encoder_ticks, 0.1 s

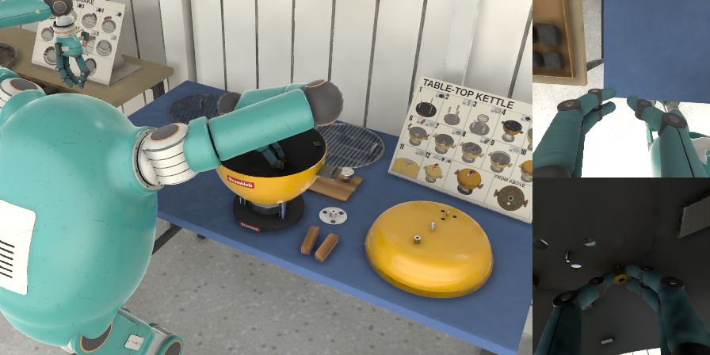R joints 119 77 -101 136 -120 85 -130, 472 -261 124, 46 -30 -83, 73 66 17, 16, tips 0 -19 145, 12 14 146, -12 14 146. L joints 96 111 -54 123 -66 95 -48, 370 368 251, 0 -1 -100, 2 -100 1, 14, tips 0 16 145, 12 -15 146, -12 -15 146. Torso joints 404. Base. Camera -687 -912 987, 71 42 -57, 51 -86 -1
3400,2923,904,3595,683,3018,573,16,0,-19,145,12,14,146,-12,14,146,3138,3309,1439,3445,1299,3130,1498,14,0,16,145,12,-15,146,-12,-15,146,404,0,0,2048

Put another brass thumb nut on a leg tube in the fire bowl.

3401,2924,905,3595,685,3018,571,17,0,-20,145,12,15,146,-12,15,146,3138,3309,1439,3445,1299,3130,1498,15,0,17,145,12,-15,146,-12,-16,146,404,0,0,2048
